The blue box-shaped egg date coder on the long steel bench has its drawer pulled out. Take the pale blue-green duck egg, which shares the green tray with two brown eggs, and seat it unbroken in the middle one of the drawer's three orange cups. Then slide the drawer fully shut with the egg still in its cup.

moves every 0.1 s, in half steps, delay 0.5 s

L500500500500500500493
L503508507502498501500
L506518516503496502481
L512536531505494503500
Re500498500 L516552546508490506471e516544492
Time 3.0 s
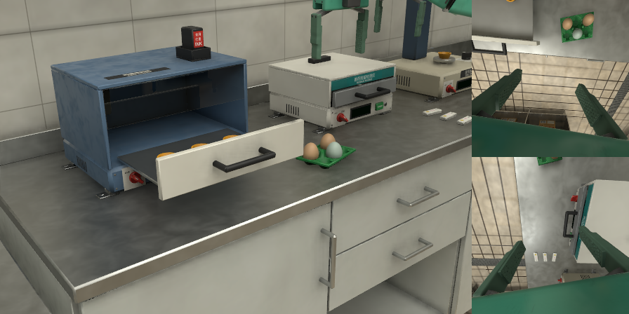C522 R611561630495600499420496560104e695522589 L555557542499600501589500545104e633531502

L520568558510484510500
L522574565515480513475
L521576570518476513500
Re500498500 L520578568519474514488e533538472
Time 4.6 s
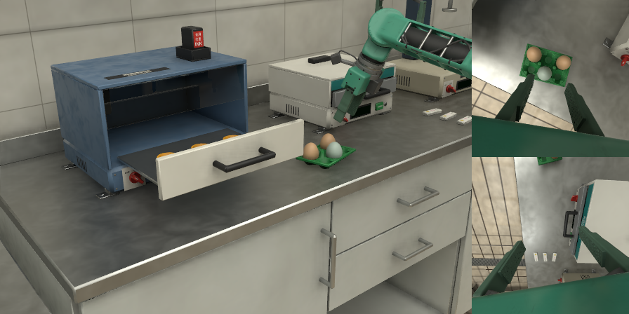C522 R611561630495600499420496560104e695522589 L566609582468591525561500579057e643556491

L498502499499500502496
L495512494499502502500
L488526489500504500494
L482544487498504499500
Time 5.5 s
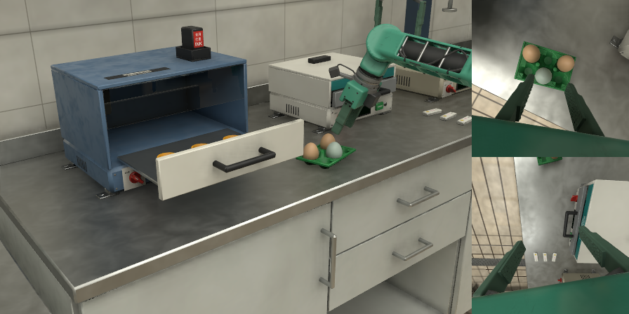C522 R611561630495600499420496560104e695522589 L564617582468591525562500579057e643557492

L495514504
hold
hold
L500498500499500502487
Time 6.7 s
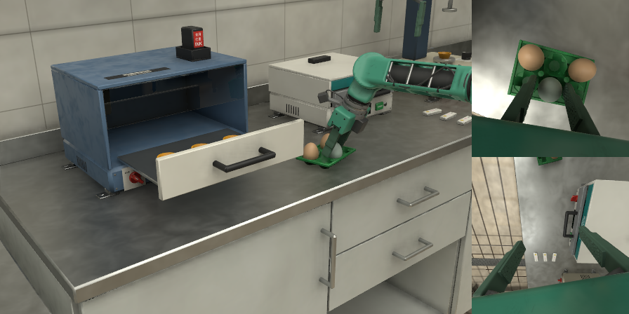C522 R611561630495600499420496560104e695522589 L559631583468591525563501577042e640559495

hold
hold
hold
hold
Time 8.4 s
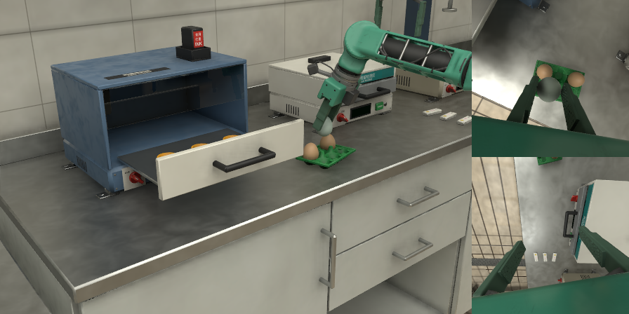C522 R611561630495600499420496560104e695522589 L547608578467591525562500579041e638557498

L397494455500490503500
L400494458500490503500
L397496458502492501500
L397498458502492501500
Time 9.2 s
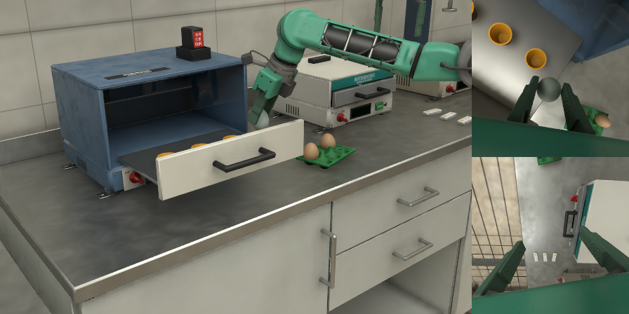C522 R611561630495600499420496560104e695522589 L505601560463590523552500585041e615554509

L443518476
L469522488
L490516497
hold
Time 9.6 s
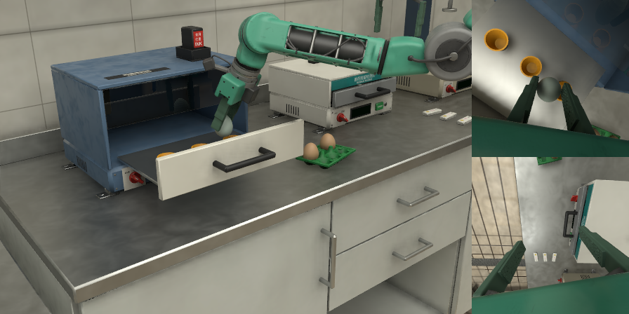C522 R611561630495600499420496560104e695522589 L483601551461589521547500588041e599549511

hold
L500500500
L500502500
L502510501
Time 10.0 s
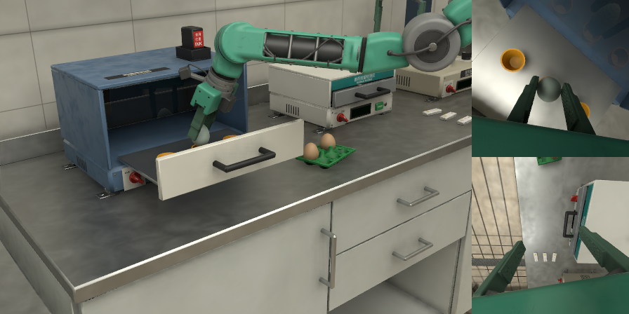C522 R611561630495600499420496560104e695522589 L475605547460589521547500588041e592546511

L503518502500498500500
L503520500
L502516501
L500510500
L500508500500500500515
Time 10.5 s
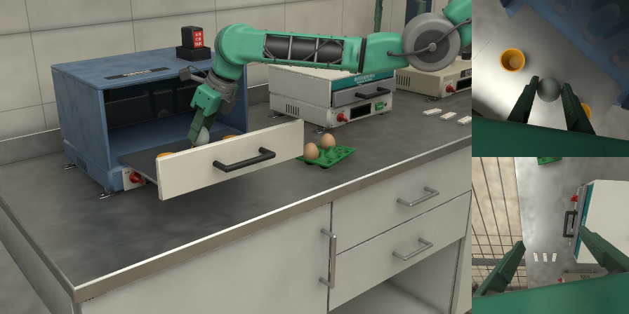C522 R611561630495600499420496560104e695522589 L475605547460589521547500588041e592546512

L500508500
hold
hold
hold
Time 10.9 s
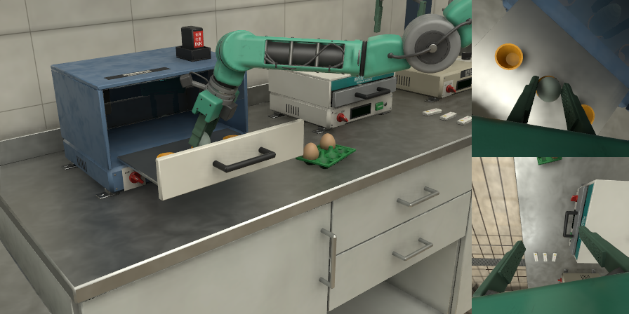C522 R611561630495600499420496560104e695521589 L476609548460589521546500589041e593547512

hold
hold
hold
hold
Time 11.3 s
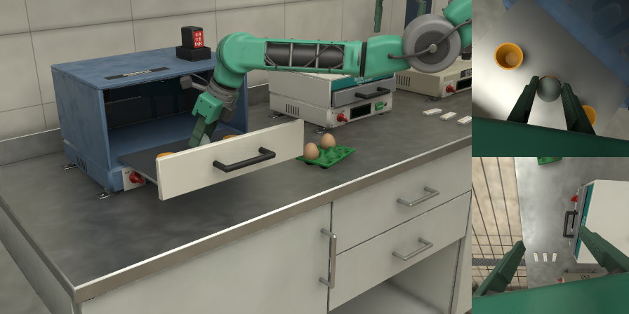C522 R611561630495600499420496560104e695522589 L476610547460589521546500589045e593547512

hold
L505486496
L510470493
L520450482499502502500
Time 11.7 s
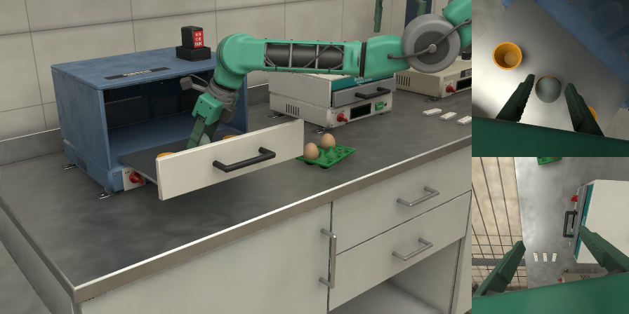C522 R611561630495600499420496560104e695522589 L475610548460589521546500589056e593547512

L530440472497504500500
L538434454494508501500
L545436437493512500500
L554446421492514501500
L559462414489516502500
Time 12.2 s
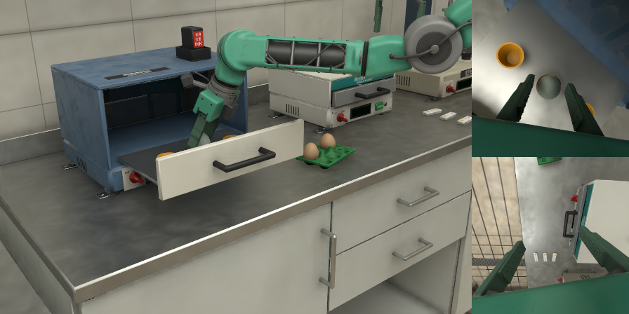C522 R610561630495600499420496560104e695521589 L478604546459589521546500589056e596548510

L563480412489518502500
L561490411489518502500
L564502408487518501500
L563514409487518501500
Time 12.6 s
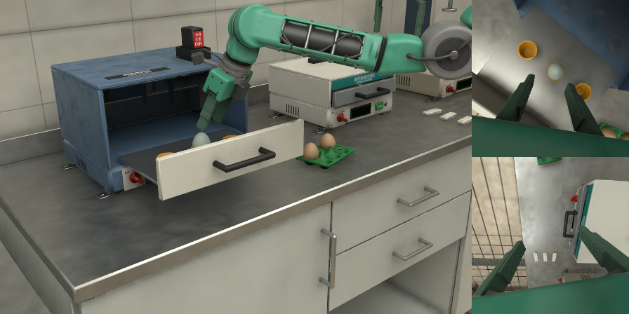C522 R610561630495600499420496560104e695521589 L487591533460589520553505585056e605550506

L554534421490516500500
L545554434492514501500
L529578459492512501500
L514592481492512501500
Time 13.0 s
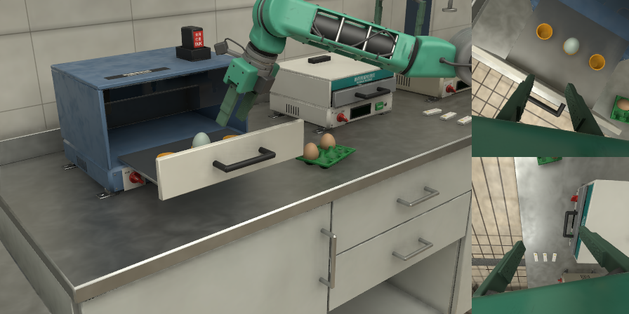C522 R611561630495600499420497560104e695521589 L499588517460590518562512578056e617553501

L494578508493508503500
L480554525496504502500
L476528530
L478512531500502500500
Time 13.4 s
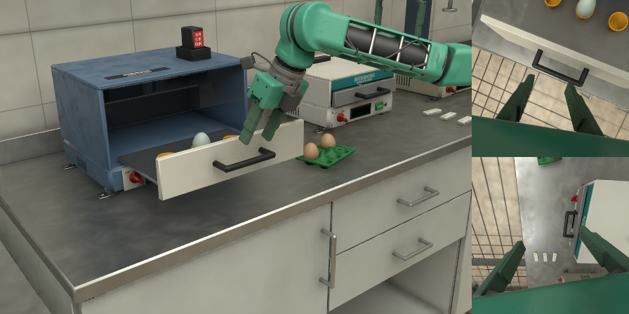C522 R611561630495600499420496560104e695521589 L510599501461591516571518568056e627555500

L478502531
L473500537
L462498549502500501500
L453498562
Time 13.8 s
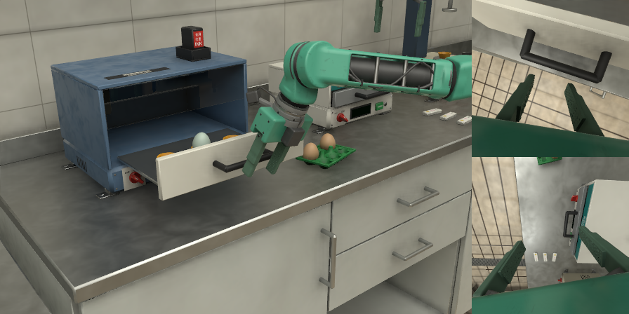C522 R611561630495600499420496560104e695522589 L508611504461591514573521565056e626557500

L449498567503500502500
L449498567
L449498567
L450496570502500504500
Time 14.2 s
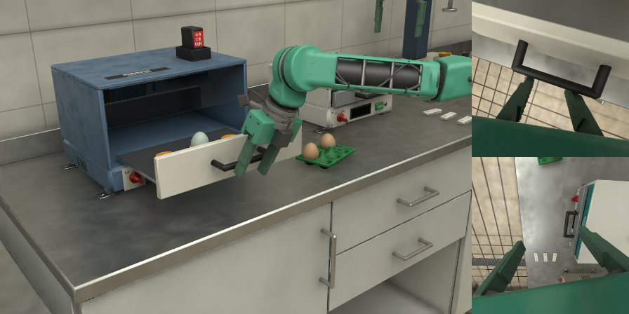C522 R611561630495600499420496559104e695522589 L503612510461591515574521564056e621556501

L449496571
L450496570
L450496570503500502500
L451496568
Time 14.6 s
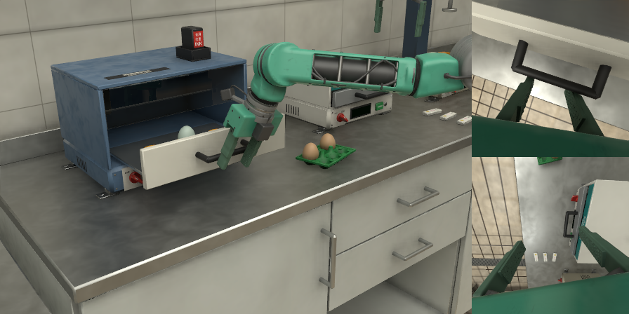C522 R611561630495600499420496560104e695522589 L493612523461591516574521564056e611554504

L457496560
L465494549503498502500
L473494537
L479494529
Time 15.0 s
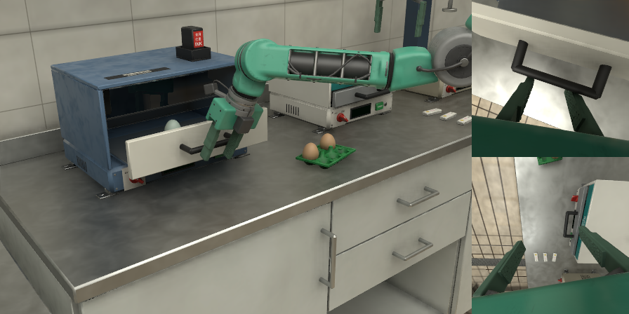C522 R611561630495600499420496560104e695522589 L484612536460590516574521564056e600551508

L483494524
L485494521
L488494516
hold
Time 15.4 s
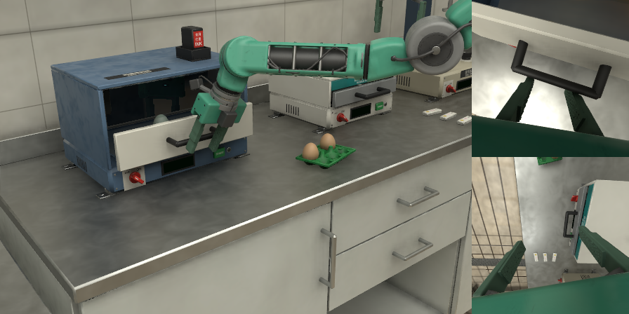C522 R611561630495600499420496560104e695522589 L476612546459590517573521565056e592546512

L490494515
hold
L491494513502498501505
L499492502
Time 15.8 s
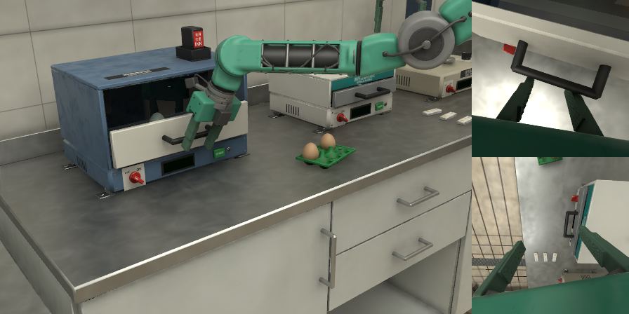C522 R611561629495600499420497559104e695521589 L474612549460590517574521564056e590545513

L510486485500498503525
L529470459
L545462437500498500540
L551454433501500498534
L544446443500500500529
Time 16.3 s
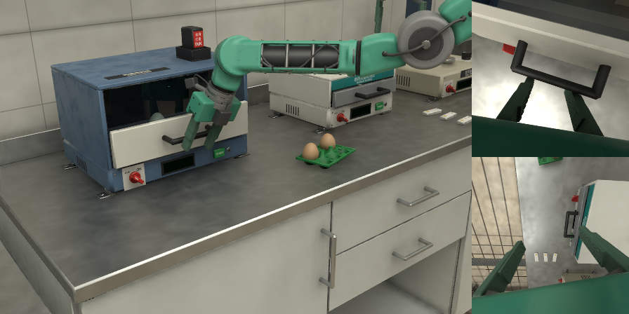C522 R611561630495600499420496560104e695522589 L474612549460590518574520564057e591545513

L530454458
L520470472
L509484487
L503494495
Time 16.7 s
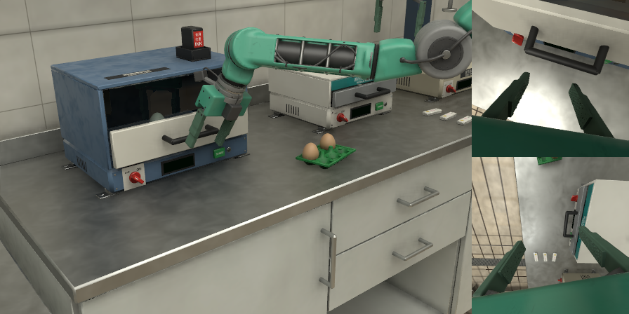C522 R611561630495600499420497560104e695521589 L482604538459589518573521565083e601550508

hold
hold
hold
hold
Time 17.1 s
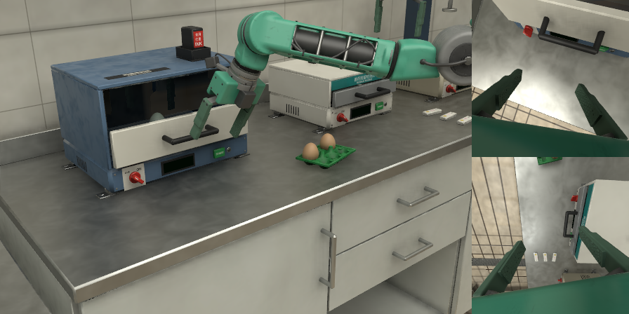C522 R611561630495600499420496560104e695521589 L487597532458589518573521565103e606552506

hold
hold
hold
hold
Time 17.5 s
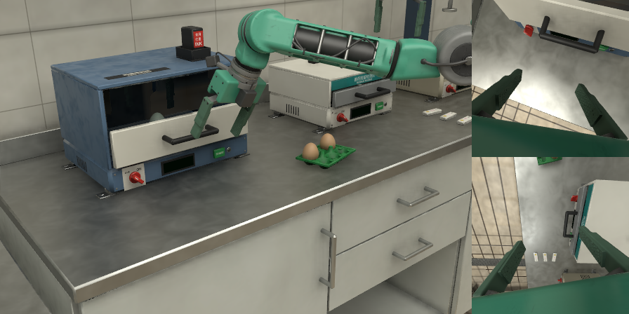C522 R611561630495600499420496560104e695521589 L487597532458589518573521565103e606551506

hold
hold
hold
hold
